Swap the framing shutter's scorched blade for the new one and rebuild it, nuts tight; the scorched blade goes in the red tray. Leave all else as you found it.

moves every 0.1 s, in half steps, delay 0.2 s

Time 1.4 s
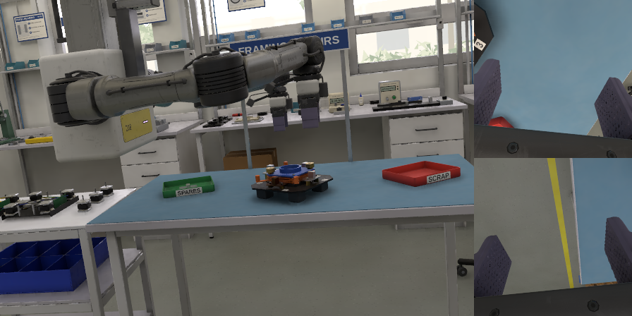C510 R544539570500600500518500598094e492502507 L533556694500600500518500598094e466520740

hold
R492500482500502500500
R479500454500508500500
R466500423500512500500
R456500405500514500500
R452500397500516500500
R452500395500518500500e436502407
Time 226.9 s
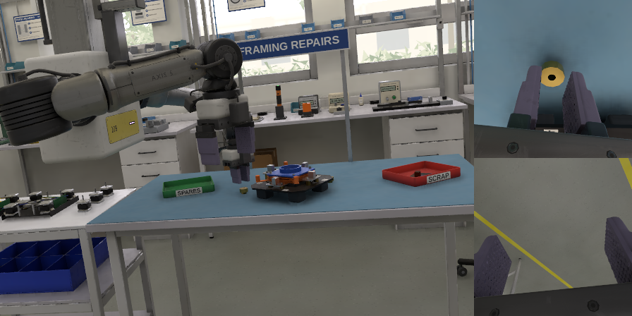C510 R493539483500600500562500578094e418505452 L493591656500600500579500562029e469526733

L496496506
L496496504
hold
hold
L500500500
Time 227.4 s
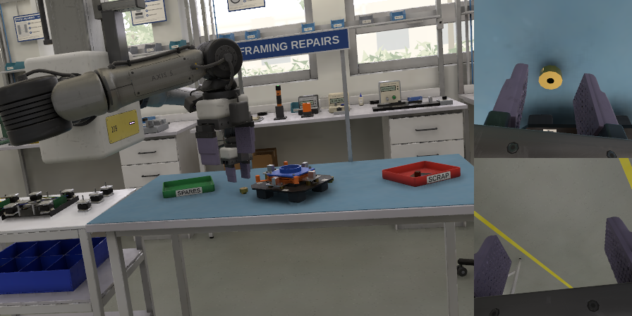C510 R493539483500600500562500578094e418505452 L491590658500600500579500562047e468525734

hold
L500502498
L510518486
L521536476500498500500
L518542480
L508534492
L500520500
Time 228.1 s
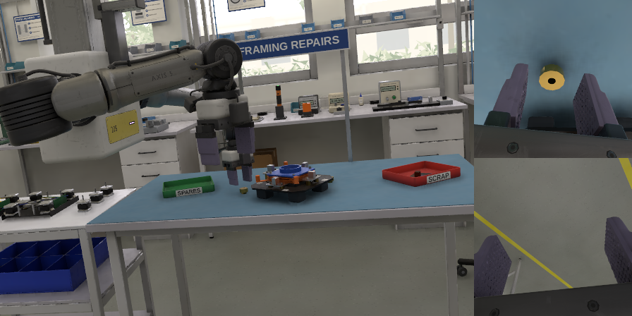C510 R493539483500600500562500578094e418505452 L493593656500600500578500562047e470527732

hold
hold
L500500500500500500460
L500500500500500500460
L500500500500500500460
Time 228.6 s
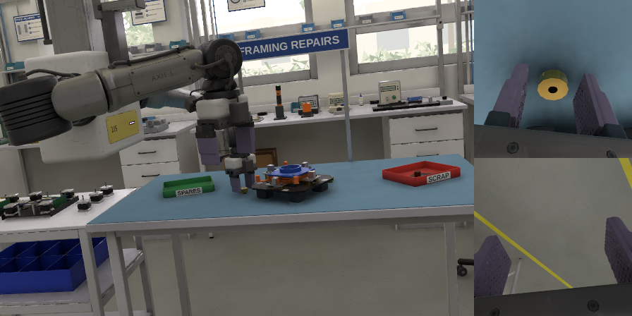C510 R493539483500600500562500578094e418505452 L494598655500600500578500562047e471530730

L500500500
L500500500500500500460
L500500500500500500463
hold
hold
L500498500
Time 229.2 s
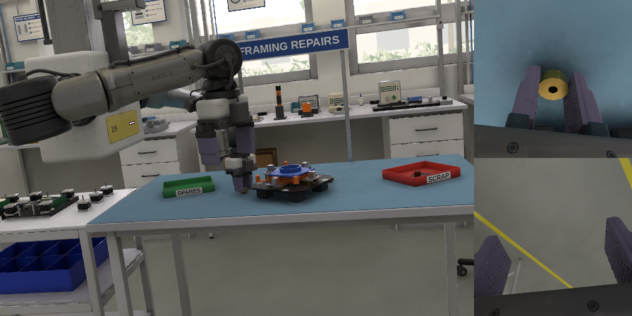C510 R493539483500600500562500578094e418505452 L494598655500600500578500562026e471530730

L500492500
L500482500
L500474500
L500472500
L500482500
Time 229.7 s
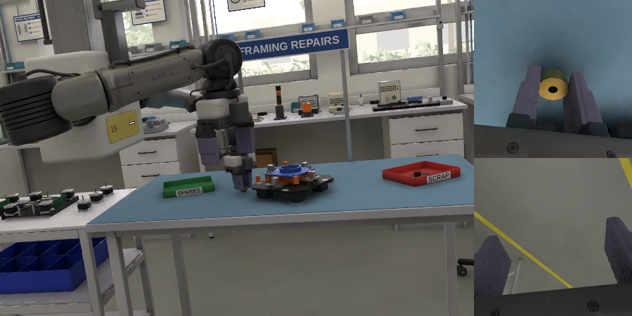C510 R493539483500600500562500578094e418505452 L494595655500600500578500562026e471529730

L500492500
hold
L500500500
hold
hold
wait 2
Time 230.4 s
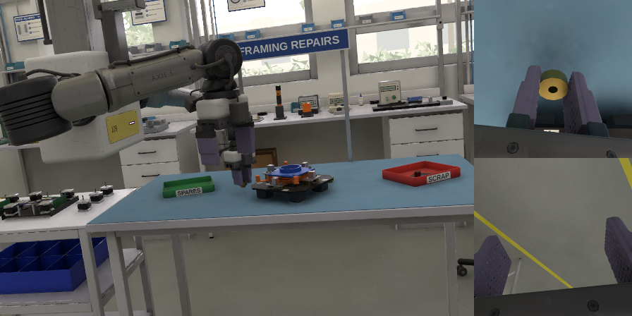C510 R493539483500600500562500578094e418505452 L494592655500600500578500563026e471528731

hold
L506480494500480500500
L514460488500458500500
L524452481500430500500
L531460475500410500500e526496479
L535468471500400500500e531500475
L535472471500398500500e531504471
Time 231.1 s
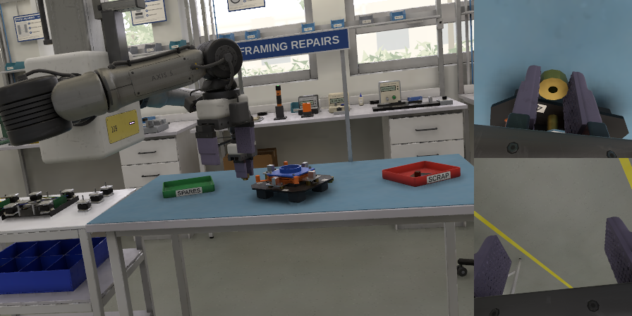C510 R493539483500600500562500578094e418505452 L498585652500600500550500587026e473527730

L533472471500396500500e529506473
L533472471500394500500
L535474471500394500500
L535474471500396500500
L533476471500394500500
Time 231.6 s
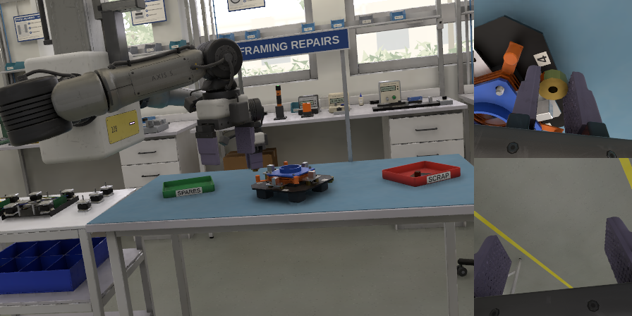C510 R493539483500600500562500578094e418505452 L507577644500600500460500591026e481528722

L535478471500394500500e525504471
L533486471500398500500e525504469
L531496475500406500500e519510472
L520512482500436500500e510514480
L508522492500468500500
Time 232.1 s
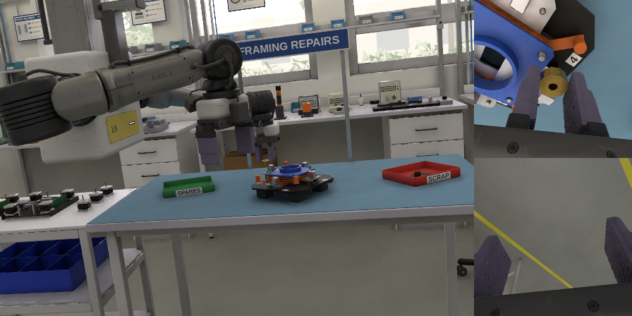C510 R493539483500600500562500578094e418505452 L515572636500600500402500522026e487530714

L502518498500488498500
hold
hold
L500500500
hold
hold
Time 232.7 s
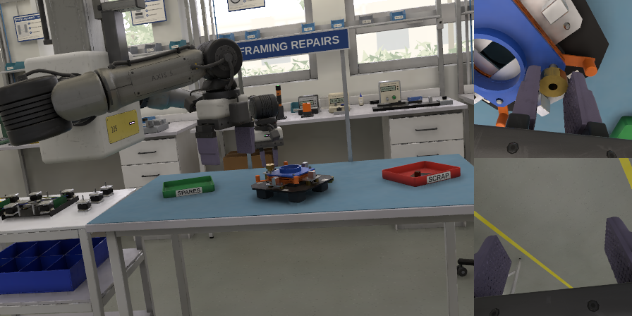C510 R493539483500600500562500578094e418505452 L517575635500600500400500499026e489532711

L500504498
L500506498500500502500
hold
L500502500
L500502500
L500504500
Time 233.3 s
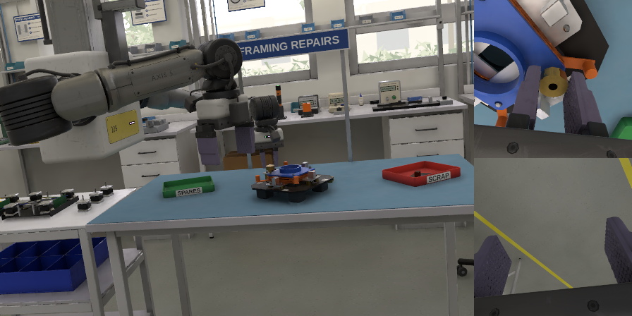C510 R493539483500600500562500578094e418505452 L517576634499600500400499499026e489533711

L500504500
L500504500500506500500
L500504500500542500500
L500504500500584500500
L500504500500604500500
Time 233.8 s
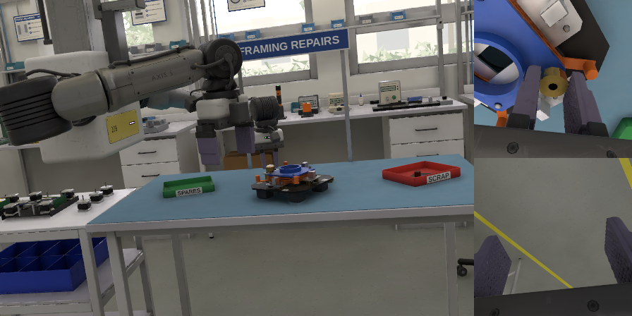C510 R493539483500600500562500578094e418505452 L517577634499600500400499500026e489533711

L500504500498608500500e504484502
L500504500498610500500
L500504500500610498500
L500504500500610498500
L500504500498610500500
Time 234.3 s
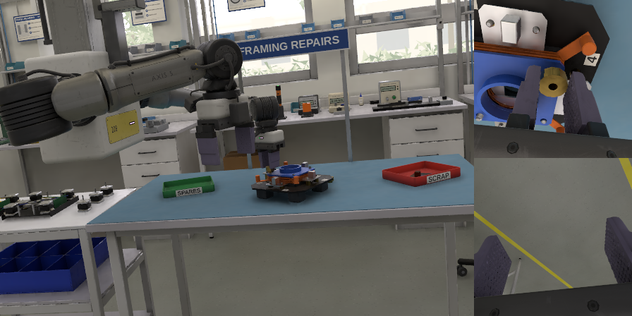C510 R493539483500600500562500578094e418505452 L517577634499600500435500576026e489530711

L500504500498610500500e502486502
L500504500498610500500
L500504500500610500500
L500504500500610500500
L500504500498610500500
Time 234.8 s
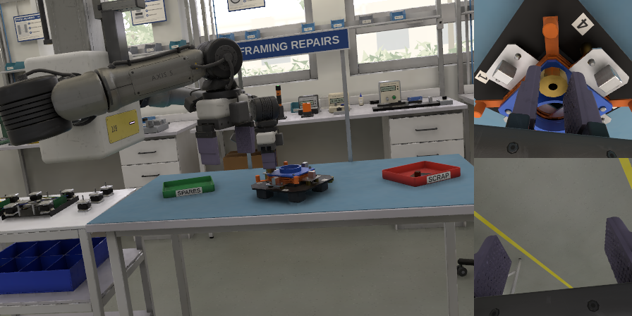C510 R493539483500600500562500578094e418505452 L517577634500600500527500596026e490527711

L500504500498610500500e502488502
L500502500498608500500
L500502500500610500500
L500502500500610500500e504484500
L500502500500608500500
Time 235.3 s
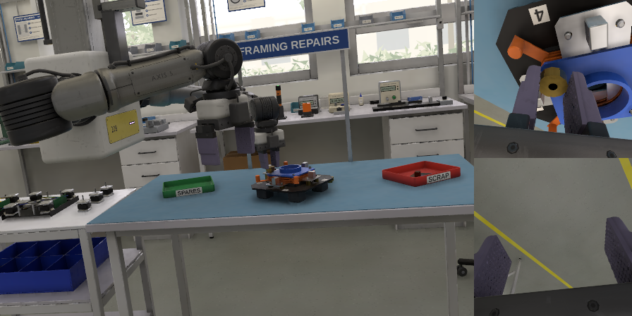C510 R493539483500600500562500578094e418505452 L517577634500600500595500531026e491524712

L500502500500608500500
L500502500498608500500
L500502500498608500500
L500502500500608500500
L500502500500608498500e504484498
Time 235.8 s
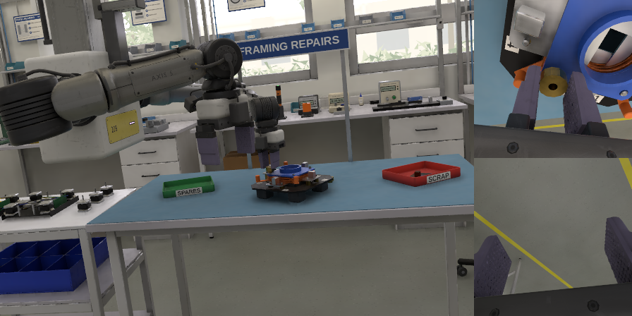C510 R493539483500600500562500578094e418505452 L517577634500600500578500438026e492521711

L500502500498608498500
L500502500498610500500
L500502500498610500500
L500502500498608500500
L500502500498608500500
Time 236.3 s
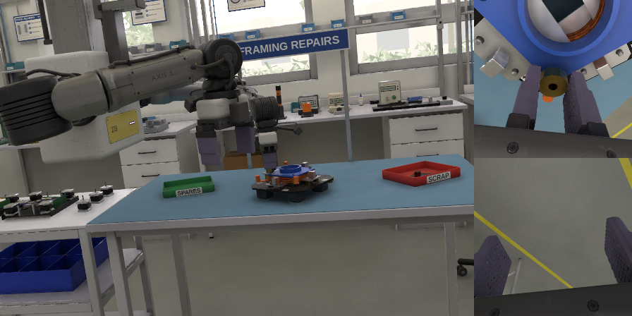C510 R493539483500600500562500578094e418505452 L517577634500600500492500400026e492519711

L500502500498608500500e502488500
L500502500498600500500
L500502500498564500500
L500502500500526500500
hold
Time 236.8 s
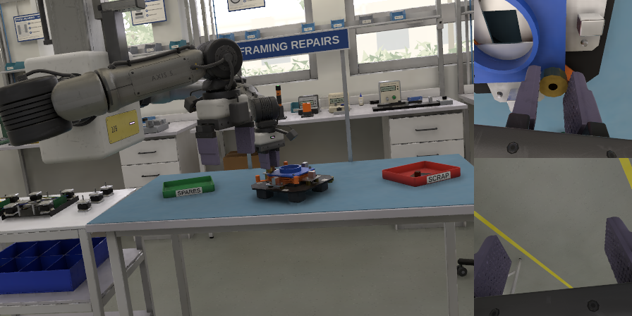C510 R493539483500600500562500578094e418505452 L517577634500600500414500449026e493516711

hold
L500502500500498500510
L500502500500498500508
hold
hold
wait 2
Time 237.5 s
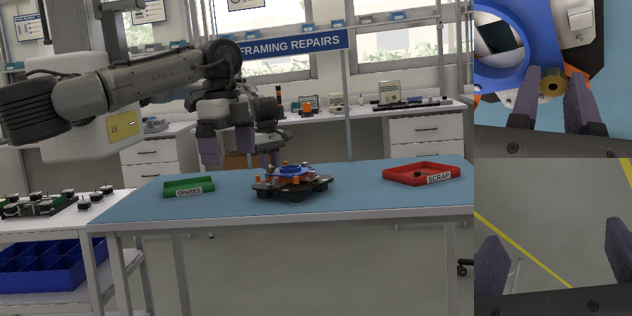C510 R493539483500600500562500578094e418505452 L517577634500600500409500459026e493516711

L500500500500492500500
L500500500500454500500
L500500500500414500500
L500500500500392500500
L500500500500386500500e498506502
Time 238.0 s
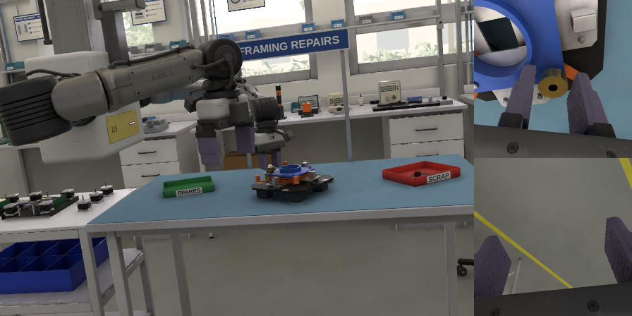C510 R493539483500600500562500578094e418505452 L517578634500600500415500447034e493517711

L500500500500386500500
L500500500500386500500
L500502500500386502500
L500500500500386502500
L500500500500386500500e498504502
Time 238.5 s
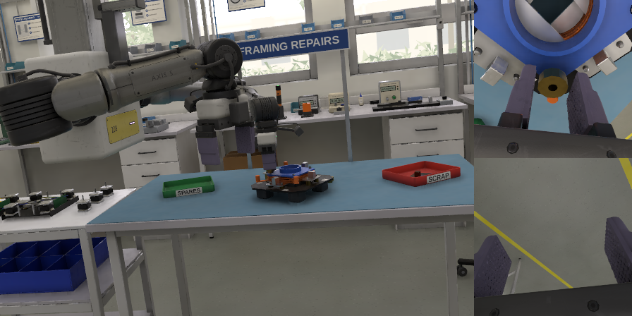C510 R493539483500600500562500578094e418505452 L517578634500600500498500400034e492519711

L500500500502386500500
L500500500502386500500
L500502500500386500500
L500502500500386500500
L500500500500388502500e498506502
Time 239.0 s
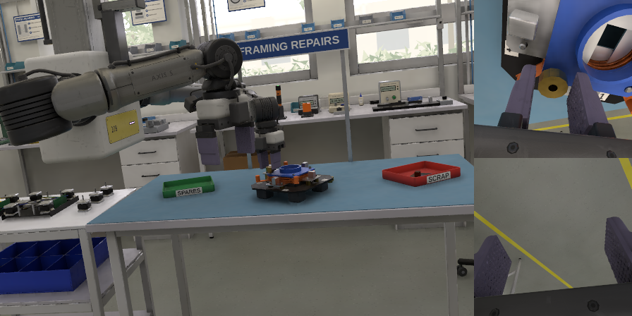C510 R493539483500600500562500578094e418505452 L517578634500600500585500447034e491522711

L500500500500386502500
L502500500500386500500
L500502500502386500500
L500500500500386500500
L500500500500386500500e498508500
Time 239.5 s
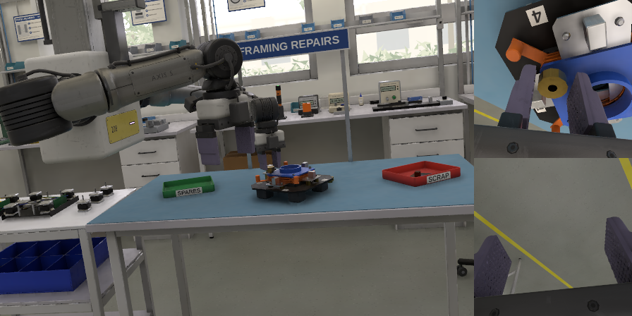C510 R493539483500600500562500578094e418505452 L517578634500600500589500545034e491525712

L500500500500386500500
L500500500500386502500
L500502498500386502500
L500502500500388500500
L500500500500388500500e496508502
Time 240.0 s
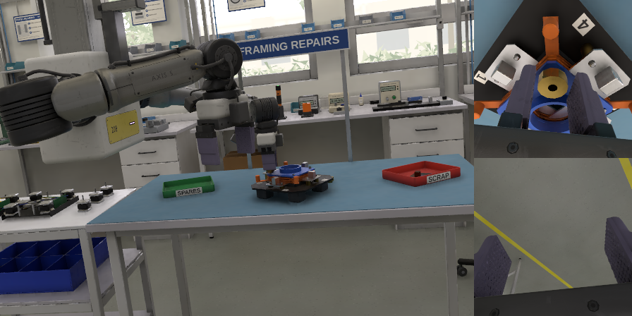C510 R493539483500600500562500578094e418505452 L517578634500600500507500600034e490528712

L500500500500386500500
L500500500500386500500
L498502500500386500500
L500500500500394502500e498510498
L500500500500432502500
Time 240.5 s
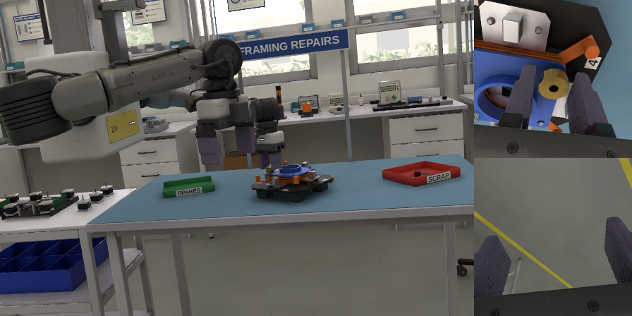C510 R493539483500600500562500578094e418505452 L517578634500600500418500557034e489532711

L502500500500474500500
hold
hold
L498498500502500500500
L498498500502500500466
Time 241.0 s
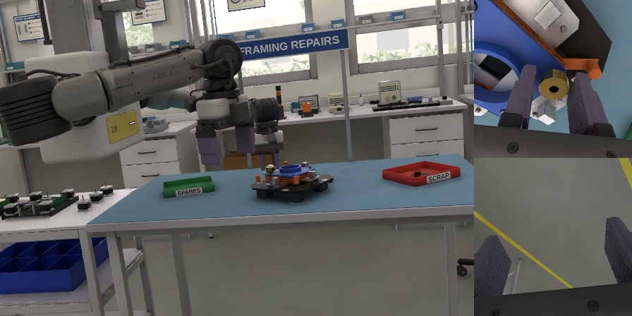C510 R493539483500600500562500578094e418505452 L517578634500600500401500510034e488533711

hold
hold
L500500500
hold
hold
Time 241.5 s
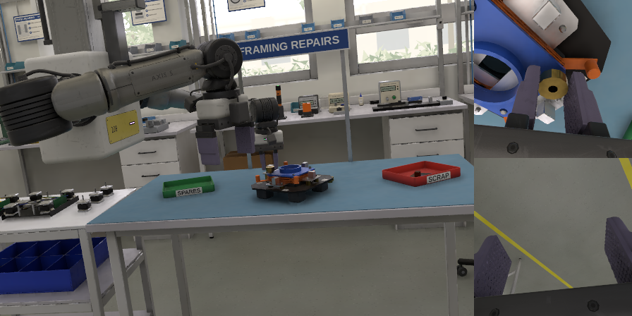C510 R493539483500600500562500578094e418505452 L517578634500600500401500510027e489533711

L500500500500508500500
L500500500500546500500
L500500500500586500500
L500500500498608500500
L500500500498614500500e504482502
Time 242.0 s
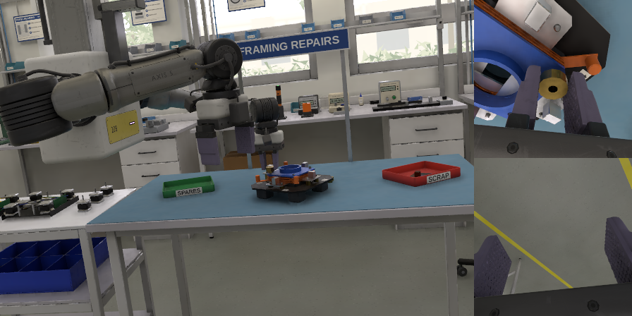C510 R493539483500600500562500578094e418505452 L517578634500600500405500531026e489533711

L500500500500614500500
L500500500500614500500
L500500500500614500500
L500500500500612500500
L500500500498614500500e504484500
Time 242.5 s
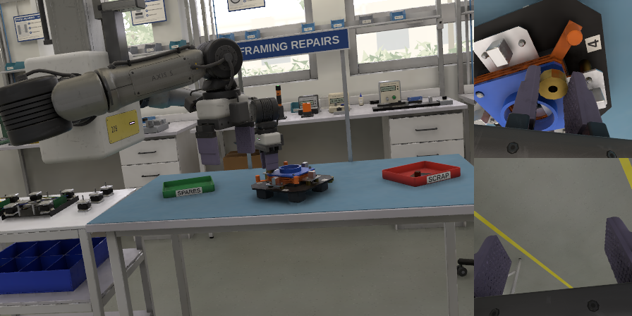C510 R493539483500600500562500578094e418505452 L517578634499600500477500597026e490529711

L500500500498614500500
L500500498498614500500
L500500498498614500500
L500500498498614500500e504484500
L500500498498614500500
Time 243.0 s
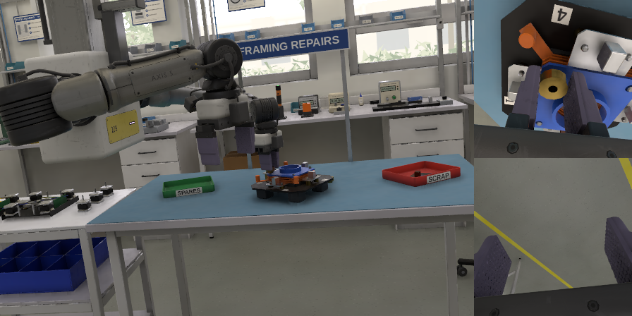C510 R493539483500600500562500578094e418505452 L517578634500600501572500570026e491526711

L500500498498614500500
L500500498500614500500
L500500498500614500500
L500500498500614500500e502488502
L500500498500614500500
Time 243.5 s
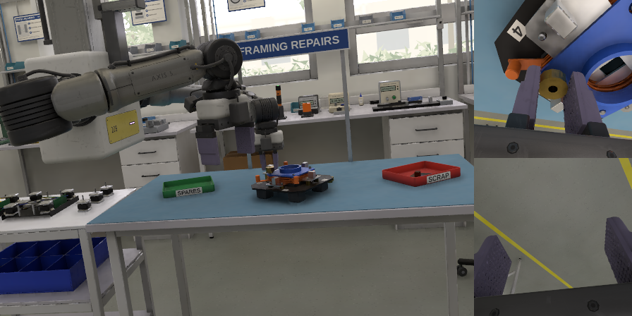C510 R493539483500600500562500578094e418505452 L517578634500600501597500474026e491523711

L500500498500614500500
L500500498498614500500e502488500
L498500498500614500500
L498500498500614500500
L498500498500614500500
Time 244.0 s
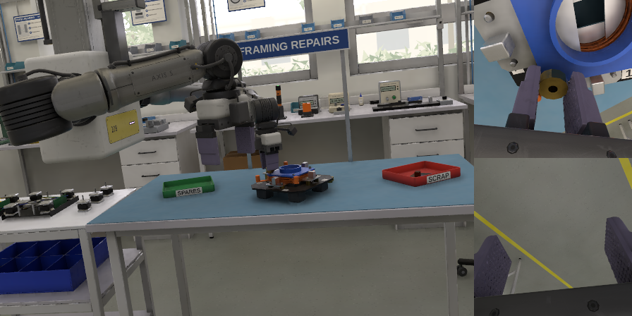C510 R493539483500600500562500578094e418505452 L517578634500600500528500404026e492520711

L498500498500614500500e504488496
L500500500500614502500
L498500500500614502500
L498500500500606500500
L500500498498568500500
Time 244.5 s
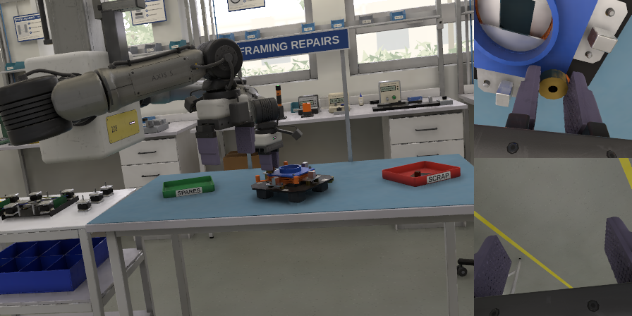C510 R493539483500600500562500578094e418505452 L517578634500600500432500426026e493518711

L500500498500528500500
hold
hold
L498500500498498500510
L498500500498498500508
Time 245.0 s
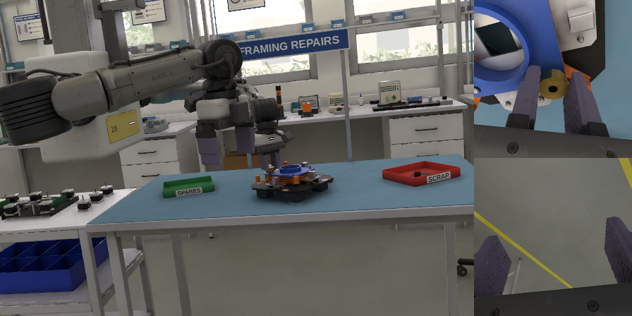C510 R493539483500600500562500578094e418505452 L517578634500600501408500460026e493517711

L498500500500500500500
hold
L500500500500492500500e502494498
L502500500500454500500e502494498
L502500500500412500500
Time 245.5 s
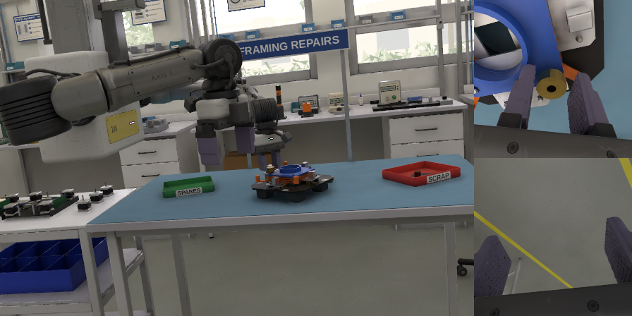C510 R493539483500600500562500578094e418505452 L517578634500600500409500459034e493517711

L500500500500392502500
L498500500500386502500
L500500500500386500500
L500500500500386500500
L500500500500386500500e498506502
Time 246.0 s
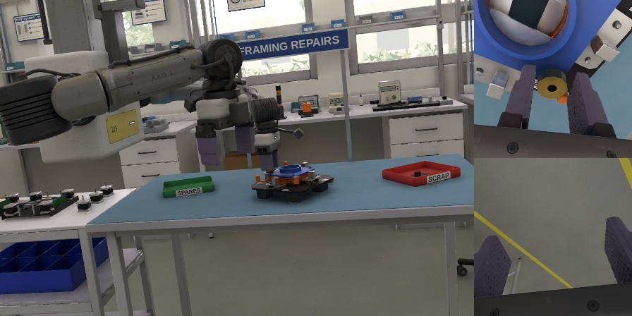C510 R493539483500600500562500578094e418505452 L517578634500600500468500405034e492518711

L500500500502386500500
L502500500502386500500
L500500500500386500500
L500500500500386500500
L500500500500386500500e498508500
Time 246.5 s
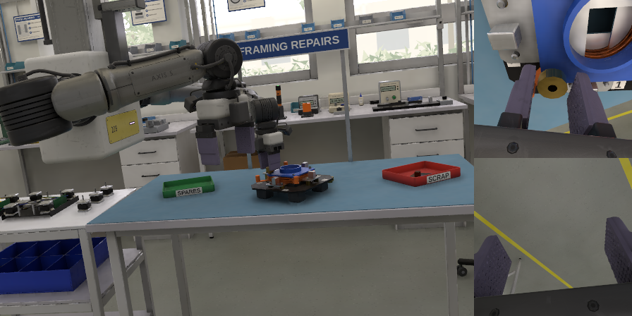C510 R493539483500600500562500578094e418505452 L517578634500600500565500424034e492521711

L500500500500386500500
L500500500500388500500
L500500500500386500500
L500500500500386500500e498506502
L500500500500386500500
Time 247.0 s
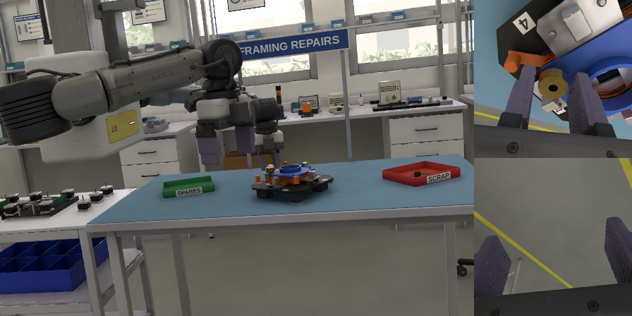C510 R493539483500600500562500578094e418505452 L517578634500600500599500516034e491524711

L500500500500386500500
L500500500500386502500
L500500500500386502500
L500500500500386500500e498508500
L500500500500386500500
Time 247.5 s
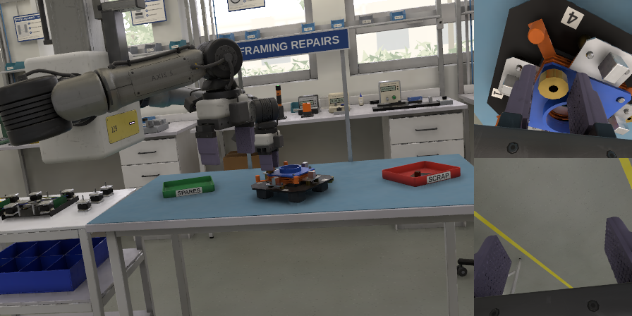C510 R493539483500600500562500578094e418505452 L517578634500600500537500593034e490527711

L500498500500388500500
L500500500500388500500
L500500500500386500500
L500500500500386500500e498508498
L500500500500386500500
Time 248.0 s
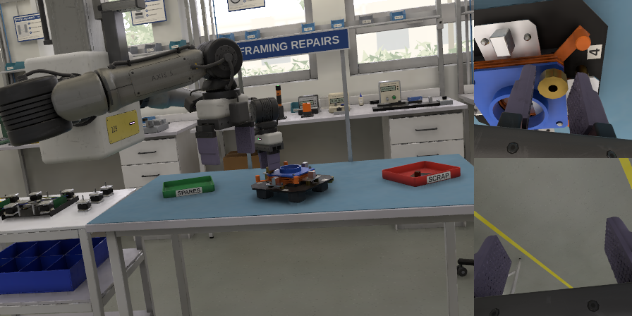C510 R493539483500600500562500578094e418505452 L517578634500600500440500580034e489530711

L500500500500394500500
L500500500500432500500
hold
L500500500500496500500
hold
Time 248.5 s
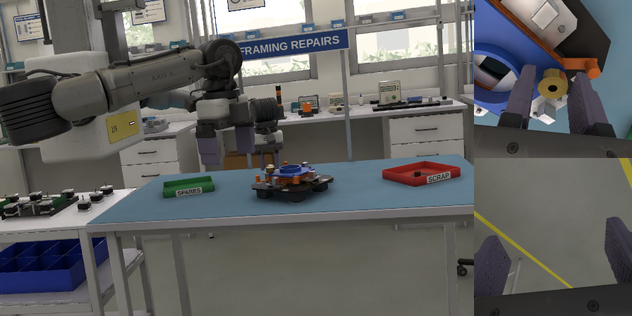C510 R493539483500600500562500578094e418505452 L517578634500600500401500511034e488533711

hold
L500500500500502500466
hold
hold
hold
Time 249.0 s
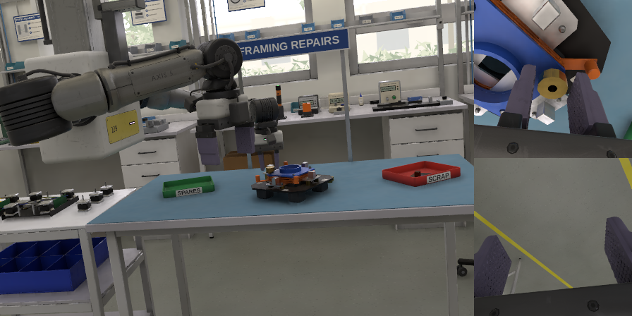C510 R493539483500600500562500578094e418505452 L517578634500600500401500511034e488533711

hold
hold
L500500500500506500500
L500500500500544500500
L500500500500588500500
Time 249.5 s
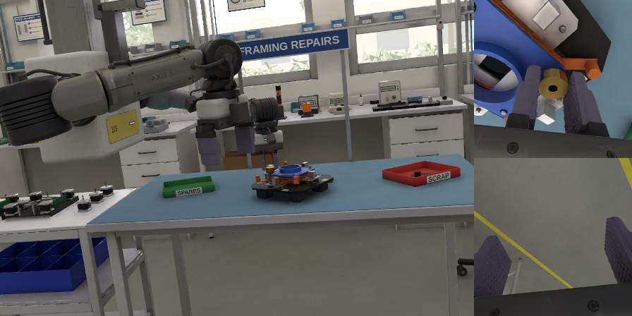C510 R493539483500600500562500578094e418505452 L517578634500600500401500511026e488533711

L500500500500610500500e506482500
L500500500500612500500
L500500500500612500500
L500500500500614500500
L500500500500614500500e504484502
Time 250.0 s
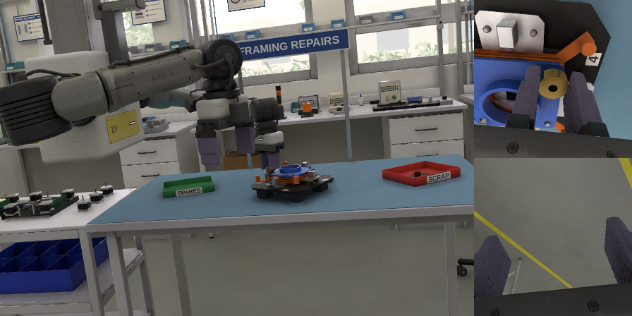C510 R493539483500600500562500578094e418505452 L517578634500600500440500580026e489531711

L500500500500614500500
L500500500500614500500
L500500498498614500500
L500500498498614500500e504484500
L500500498498614500500
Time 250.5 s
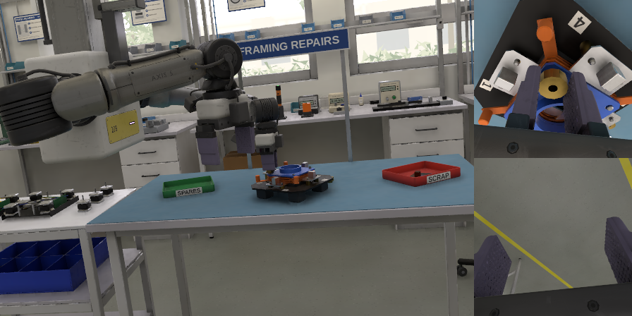C510 R493539483500600500562500578094e418505452 L517578634500600500538500593026e490527711

L500500498498614500500
L500500498498614500500
L500500498500614500500
L500500498500614500500e504484500
L500500498500614500500
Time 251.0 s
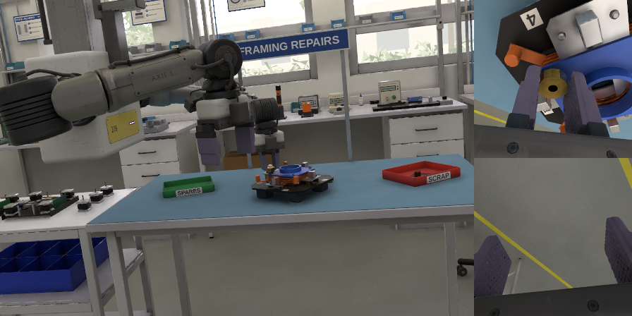C510 R493539483500600500562500578094e418505452 L517578634500600500599500515026e491524711

L500500498500612500500
L500500498500614500500
L500500498500614500500
L500500498500614500500e504484500
L498500498500614500500
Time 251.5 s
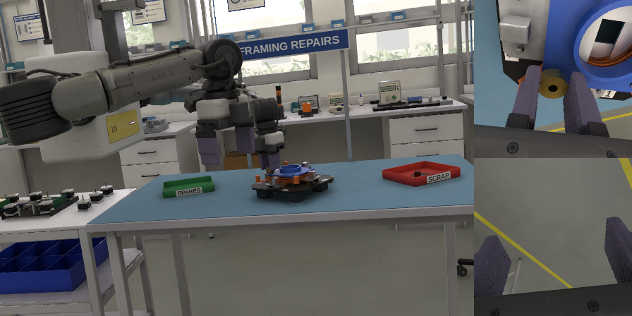C510 R493539483500600500562500578094e418505452 L517578634500600500564500423026e492521711

L498500498500614500500
L498500498500614500500
L500500498500614500500
L500500498500614500500
L500500500500616500500e502486500
